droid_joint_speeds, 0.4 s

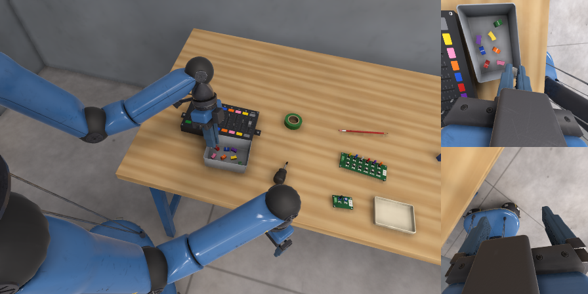R joints 13 12 100 0 -112 -13, 491 -310 843, 0 0 -100, 0 -100 0, 94. L joints -17 24 92 24 -111 -37, 526 -7 908, -7 -38 -92, -89 -40 23, 10. Torso joints 662. Camera 216 -433 1660, 35 44 -83, 81 -59 3

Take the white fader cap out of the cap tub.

[0.00, 0.00, 0.00, 0.00, 0.00, 0.00, 0.00, 0.23, -0.28, 0.21, 0.54, -0.02, 0.91, 1.00, 0.000]
